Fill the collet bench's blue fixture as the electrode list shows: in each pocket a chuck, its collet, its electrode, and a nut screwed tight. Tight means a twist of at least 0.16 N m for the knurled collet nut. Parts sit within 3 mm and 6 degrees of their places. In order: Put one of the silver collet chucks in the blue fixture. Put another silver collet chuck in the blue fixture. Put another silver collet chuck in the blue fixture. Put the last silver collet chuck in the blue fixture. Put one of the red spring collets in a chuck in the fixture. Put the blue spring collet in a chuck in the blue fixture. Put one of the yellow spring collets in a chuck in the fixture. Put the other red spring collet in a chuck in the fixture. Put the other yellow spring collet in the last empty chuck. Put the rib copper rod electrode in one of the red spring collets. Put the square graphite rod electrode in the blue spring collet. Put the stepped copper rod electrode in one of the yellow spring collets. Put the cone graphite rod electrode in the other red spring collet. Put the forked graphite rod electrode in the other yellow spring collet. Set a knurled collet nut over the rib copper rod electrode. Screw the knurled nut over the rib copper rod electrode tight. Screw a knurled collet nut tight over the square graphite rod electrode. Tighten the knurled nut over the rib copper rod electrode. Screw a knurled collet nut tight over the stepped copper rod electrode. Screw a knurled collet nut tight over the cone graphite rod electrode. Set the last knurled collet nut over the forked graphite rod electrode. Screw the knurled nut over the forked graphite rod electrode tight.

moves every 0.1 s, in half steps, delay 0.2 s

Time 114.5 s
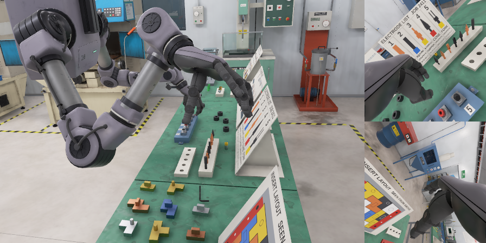C522 R516550379501582442595481475096t515488623i526605624m505606625r484606622l460602603e444577405 L512630598501600498411502546030t515475624i522431625m505431625r489460566l473463559e410586612

L575502422501518501500
L576512424503518500500
L575526425501518499500
L571538426500518500500
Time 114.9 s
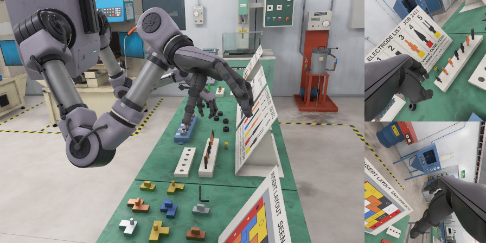C522 R516550379501582442595481475096t515488623i526605624m505606625r484606622l460602603e444577406 L529630582501600499418501558030t515475624i522431625m505431625r489460566l473463559e431594589

L561548436501518501500
L552558448503518500500
L535560465501518499500
L518556479501518499500
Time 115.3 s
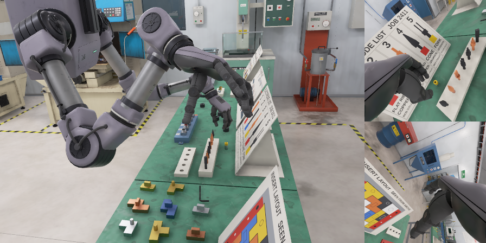C522 R516550379501582442595481475096t515488623i526605624m505606625r484606622l460602603e444577406 L542641567500600499427500569030t515475624i522431625m505431625r489460566l473463559e447591573

L508546492501516499500
L503532497500512500500
L501518501500506500500
hold
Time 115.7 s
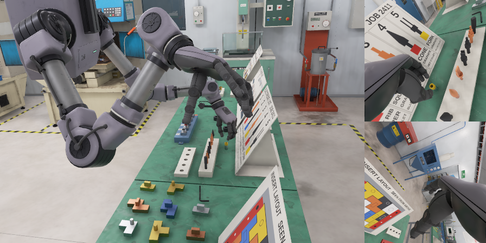C522 R516550379501582442595481475096t515488623i526605624m505606625r484606622l460602603e444577405 L545651564500600500436500577030t515475624i522431625m505431625r489460566l473463559e454588571

L500500500
hold
hold
L500502500
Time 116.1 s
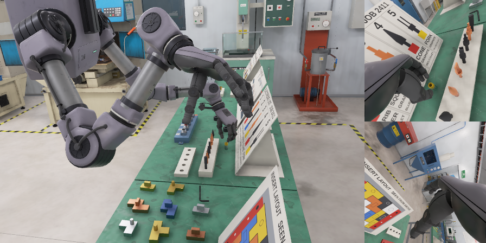C522 R516550379501582442595481475096t515488623i526605624m505606625r484606622l460602603e444577405 L545651564500600500437500577030t515475624i522431625m505431625r489460566l473463559e455588571

L501510499
L503518497i500501500m500501500
L501524499t500496500i500504500m500504500
L501524499
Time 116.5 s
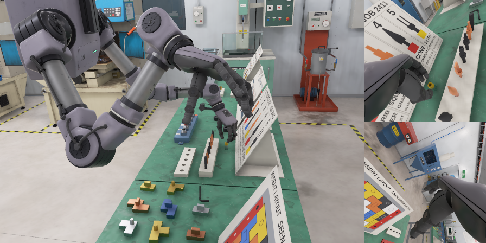C522 R516550379501582442595481475096t515488623i526605624m505606625r484606622l460602603e444577405 L545654564500600500437500577030t515475624i522431625m505431625r489460566l473463559e455587571

L500520500i500504500m500504500
L500512500501502499500t500497500i500504500m500504500
L500506500t500497500i500504500m500504500
Lt500497500i500505500m500505500
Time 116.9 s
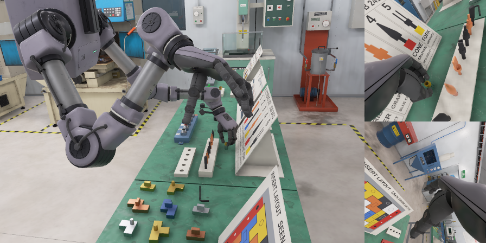C522 R516550379501582442595481475096t515488623i526605624m505606625r484606622l460602603e444577405 L545658564500600500437500578021t515471624i522436625m505436625r489460566l473463559e457586571

Lt500497500i500505500m500505500
Lt500497500i500505500m500505500
Lt500497500i500505500m500505500
Lt500501500i500500499m500505500
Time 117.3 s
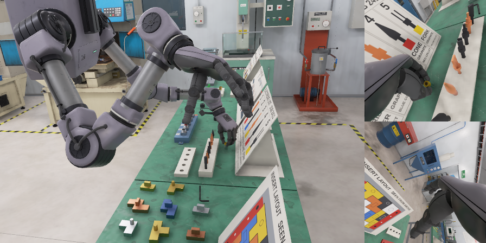C522 R516550379501582442595481475096t515488623i526605624m505606625r484606622l460602603e444577405 L546658564500600500437500578012t515468624i522441626m505441625r489460566l473463559e457586570

Li500499499m500505500
Lt501497499i500503499m500500499
Lt501490498i499506499m500501499r500500498l500500499
Lm500501498r500500497l500500497
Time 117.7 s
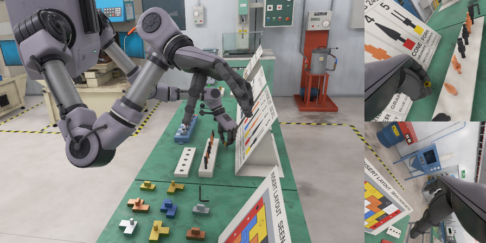C522 R516550379501582442595481475096t515488623i526605624m505606625r484606622l460602603e444577405 L546658564500600500437500578011t515469624i522441625m505446625r489460566l473463559e457586570

L500498500t501493499
L500486500500498500500i499507498r500500497
L499470501500496500500t501493498i499508498r500500497l500500498
L496448504500494500500t501491497m500502500l500500498
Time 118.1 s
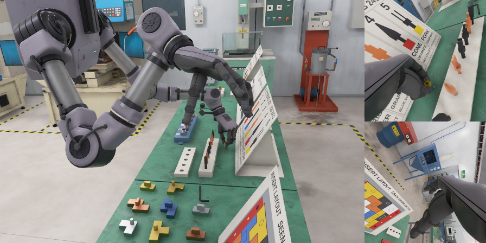C522 R516550379501582442595481475096t515488623i526605624m505606625r484606622l460602603e444577405 L545657564500600500437500578008t515467624i521442626m505446624r489460563l473463557e456587570

L487430507500492500500r500500497l500500498
L475418517500492500500t502490497i499508497l500500498
L459416527499492501500t502489497i499509497m500502499r500499497l500499498
L442422538499492501500t502488496i499510496m500503498l500499498
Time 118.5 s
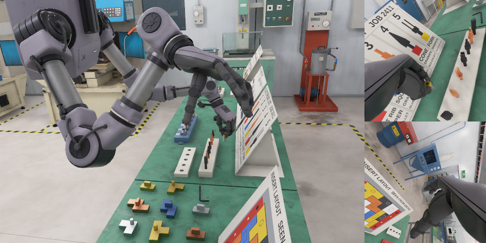C522 R516550379501582443595481475096t515488623i526605624m505606625r484606622l460602603e444577405 L543643566501600500433500574007t514466624i521442626m505447624r489460559l473463554e449591572

L429434545499494501500t502487496r500499498l500499498
L421452551499494501500r500499498
L417466555499492501500i499510496m500502499l500499499
L411482558499492501500
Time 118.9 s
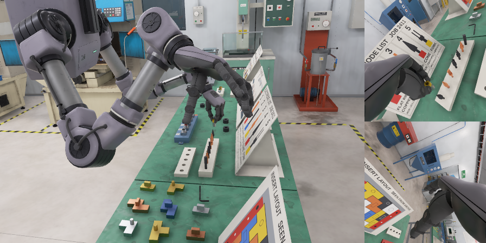C522 R516550379501582443595481475096t515488623i526605624m505606625r484606622l460602603e444577405 L529628575501600500429501570007t514466624i521442626m505447624r488459557l473461552e434594584

L410496559499494501500
L411510558499494501500
L414522555499492501500
L428536547499492501500t503489497m500501500r500499500l500499499
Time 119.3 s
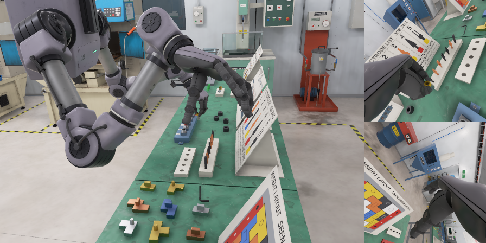C522 R516550379501582443595481475096t515488623i526605624m505606625r484606622l460602603e444577405 L509627587501600500425500566007t514466624i521442626m505447624r488458556l472461551e412589607

L441548540500494500500t502492497i499508497m500499500
L459552527500494500500
L475550514500492500500t502491498
L489536506500494500500t502491498
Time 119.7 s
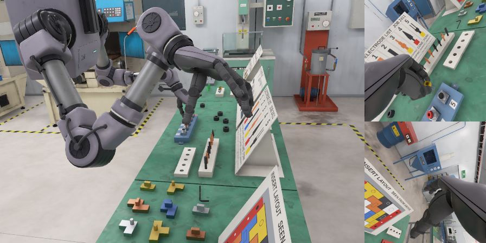C522 R516550379501582443595481475096t515488623i526605624m505606625r484606622l460602603e444577405 L497636596500600500422500562008t515467624i521442625m505446624r488457556l472460550e398580618

L494522503500496500500
L500512503
L501506501
Lt502490497i499509497m500501500
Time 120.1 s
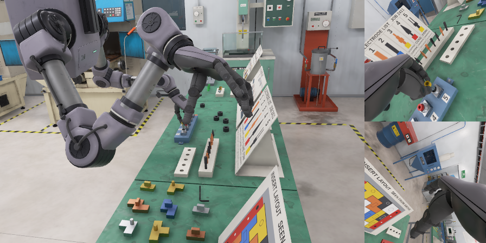C522 R516550379501582442595481475096t515488623i526605624m505606625r484606622l460602603e444577405 L495642597500600500420500560008t515467624i521442625m505446624r488457556l472460550e396582615

L500500500
Li499510497
hold
hold
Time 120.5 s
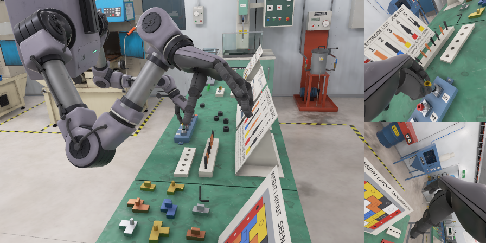C522 R516550379501582442595481475096t515488623i526605624m505606625r484606622l460602603e444577405 L495642597501600500420500560007t515466624i521442626m505446624r488457556l472460550e397582615

L500502503497500500500t502489497i499510496
L500506503494498497500m500501500
L499508504i499511496
L499508501499500499500
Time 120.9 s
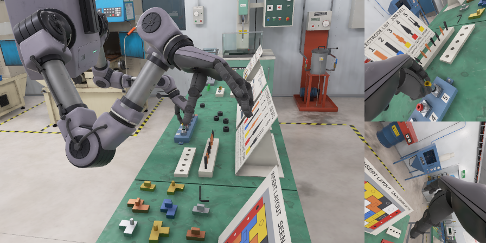C522 R516550379501582442595481475096t515488623i526605624m505606625r484606622l460602603e444577405 L495642597501600498419502559007t514467624i521442626m505446624r488457556l472460550e396581616

L500506500
L501506499t503488496
L500506500
L500506500
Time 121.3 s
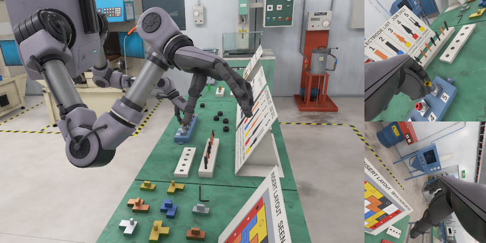C522 R516550379501582442595481475096t515488623i526605624m505606625r484606622l460602603e444577405 L495644597502600497419503559007t514467624i521442626m505446624r488457556l472460550e396582615

hold
hold
hold
L500508500
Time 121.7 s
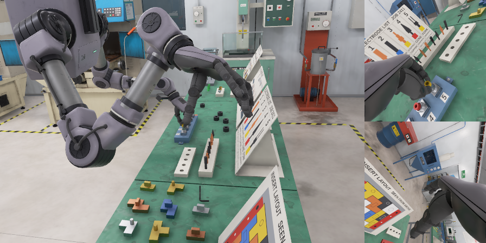C522 R516550379501582442595481475096t515488623i526605624m505606625r484606622l460602603e444577405 L495645597502600497419503559007t515466624i521442626m505446624r488457556l472460550e396582615

L500516500
L500518500i499512495m500502499
L500516500
L500514500
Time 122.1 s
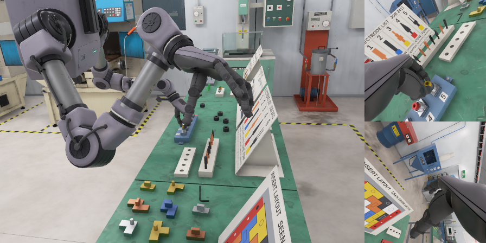C522 R516550379501582442595481475096t515488623i526605624m505606625r484606622l460602603e444577405 L495647597502600497419503559007t515466624i521442626m505447624r488457556l472460550e397584613

L500508500
L500504500t503487496m500500501
hold
hold
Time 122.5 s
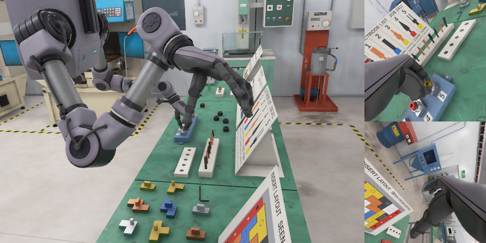C522 R516550379501582442595481475096t515488623i526605624m505606625r484606622l460602603e444577405 L495649597502600497419503559007t515467624i521443625m505447624r488457556l472460550e397585612

Lt501493498i500506498m500499500
L499502499500498500500t499500500i500501500m500499500
Lt500501500i500499500
Lm500499500
Lt501501500i500499500m500498500
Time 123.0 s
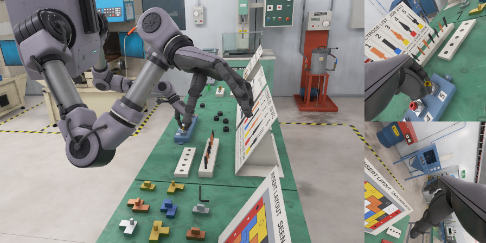C522 R516550379501582442595481475096t515488623i526605624m505606625r484606622l460602603e444577405 L495649597502600498419503558009t514468624i521442626m505447624r488457556l472460550e397585612

Li500499500m500497500
Lt500505500i501495500m500493501
L500500500t500509500i501489499m500484501r500502505l500501504
Lt500510500m500481502r500501505l501502506
L500496500t500505500i501494500m500483501r500501505l501502506
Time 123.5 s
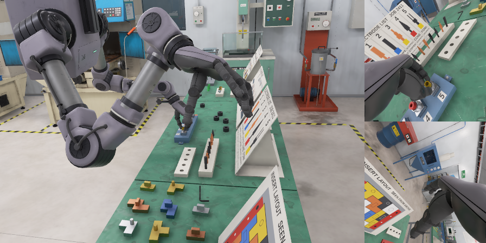C522 R516550379501582442595481475096t515488623i526605624m505606625r484606622l460602603e444577405 L495649597502600497419503558015t515471624i522439625m505443623r488457556l472460550e397585612

L500482500500498500500t501500500m500496501r500501505l500501505
L504466496t500497500m500503500r500501505
L514452483501498501500r500501504l500500502
L528446463501498501500
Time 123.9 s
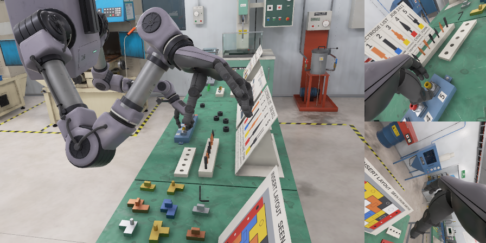C522 R516550379501582442595481475096t515488623i526605624m505606625r484606622l460602603e444577405 L495647597502600497418503558034t515478624i522430625m505427625r489459563l473462558e396583613

L544454439500496500500
L557464424500496500500l500500501
L561476417501496501500
L562486418
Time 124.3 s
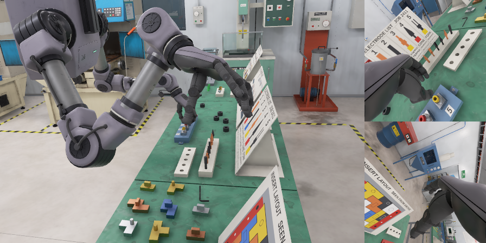C522 R516550379501582442595481475096t515488623i526605624m505606625r484606622l460602603e444577405 L502637587502600498417503556030t515476624i522431625m505430625r489460566l473462559e403592601

L562494415501498501500
L561502419501498501500
L555508425501496501500
L545514438
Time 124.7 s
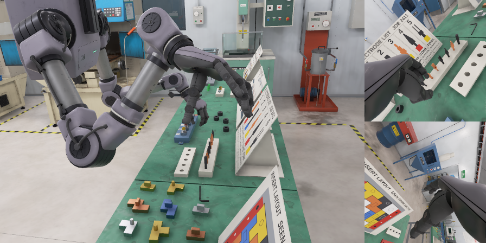C522 R516550379501582442595481475096t515488623i526605624m505606625r484606622l460602603e444577405 L516634569501600499416501554030t515476624i522431625m505430625r489460566l473462560e419599574

L534520452503498500500
L525522466503498500500
L514520480500498500500
L506516492500498500500
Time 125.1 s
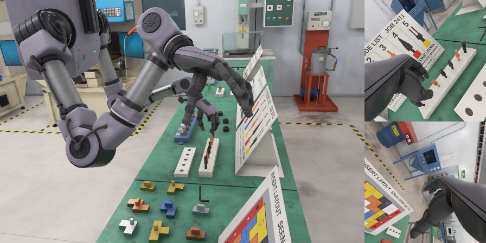C522 R516550379501582442595481475096t515488623i526605624m505606625r484606622l460602603e444577405 L525638557500600500415500552030t515476624i522431625m505430625r489460566l473462560e427599560

L501508499
hold
hold
hold
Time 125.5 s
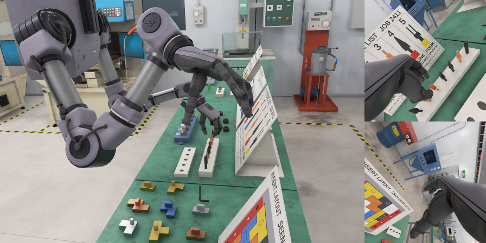C522 R516550379501582442595481475096t515488623i526605624m505606625r484606622l460602603e444577405 L526640555499600500414500551030t515476624i522431625m505430625r489460566l473462560e428599558

hold
L500510500
L501522501
L501534501
L500538500t500499500i500502500m500501500
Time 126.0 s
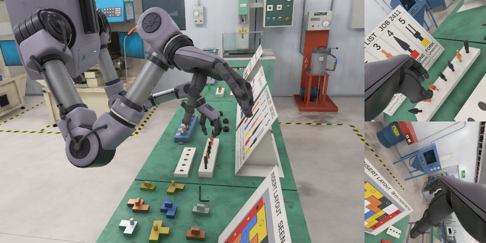C522 R516550379501582442595481475096t515488623i526605624m505606625r484606622l460602603e444577405 L526642555500600500414500551030t515476624i522431625m505430625r489460566l473462560e428599558

L500538500t500495500i500505500m500505500
L500532500
L500522500i500505500m500505500
L500514500t500496500i500505500m500505500
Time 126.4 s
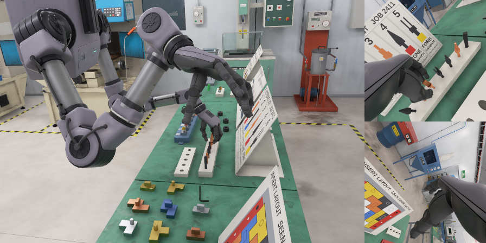C522 R516550379501582442595481475096t515488623i526605624m505606625r484606622l460602603e444577405 L526650555499600500414499552023t515472624i522434625m505434625r489460566l473462560e428599559

Lt500496500i500505500m500505500
Lt500496500i500505500m500505500
Lt500496500i500505500m500505500
Lt500496500i500505500m500505500
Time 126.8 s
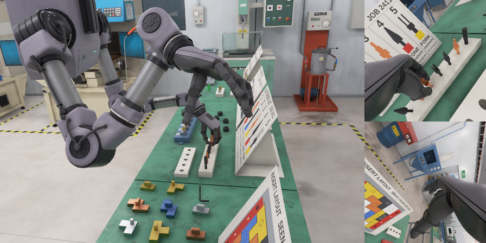C522 R516550379501582442595481475096t515488623i526605624m505606625r484606622l460602603e444577405 L526652555500600500414500551013t515468624i522440625m505440625r489460566l473462560e428599559

Lt500498500m500505500
Lt500501500i500500499m500505500
Li500500499m500505500
Lt501494498i500504499m500501499
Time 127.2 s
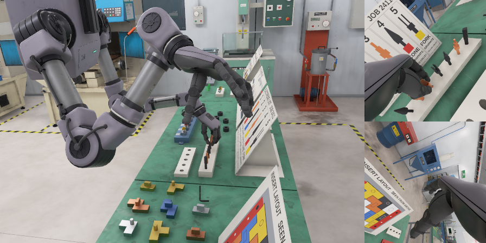C522 R516550379501582442595481475096t515488623i526605624m505606625r484606622l460602603e444577405 L526652555500600500414500551009t514467625i521443626m505445626r489460566l473462560e428599559

Lt501488497i499507499m500502498r500500498l500500498
Lt501487496i499508498m500503497r500500497
Lt501489497l500500497
Lr500500497
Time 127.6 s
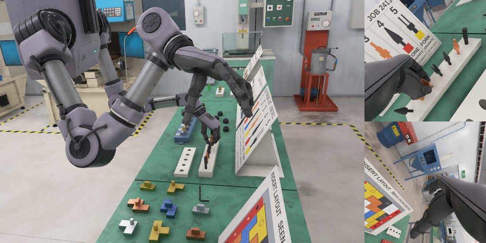C522 R516550379501582442595481475096t515488623i526605624m505606625r484606622l460602603e444577405 L526652555500600500414500551006t514465624i521443626m505447625r489460564l473462558e428599559

L500498500i499508497r500500497l500500498
L500486500t502489497l500500498
L500468500r500500497l500500498
L500444503i499509497l500500498
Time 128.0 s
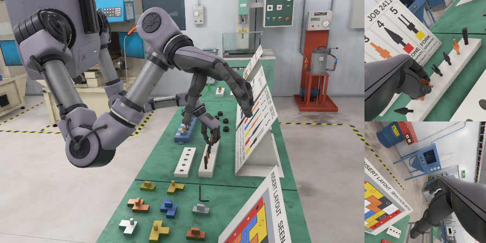C522 R516550379501582442595481475096t515488623i526605624m505606625r484606622l460602603e444577405 L526651555500600500414500551005t514465624i521443626m505447624r489460561l473462556e428599559

L500426508t502488497r500499497l500499498
L497412523l500499498
L494408540500500500500t502486495i499510496m500504498r500499498l500499498
L489412559i499511496r500499499l500499498
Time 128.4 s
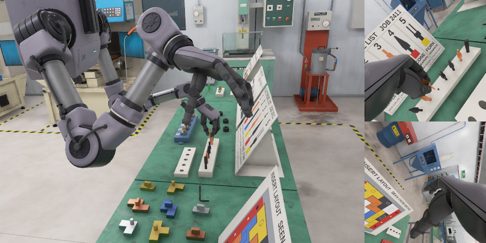C522 R516550379501582442595481475096t515488623i526605624m505606625r484606622l460602603e444577405 L526636557500600500414500551005t514465624i521443626m505447624r488459558l473461553e428599560

L486424576r500499499
L484438586r500499499l500499499
L484448592
L482456598
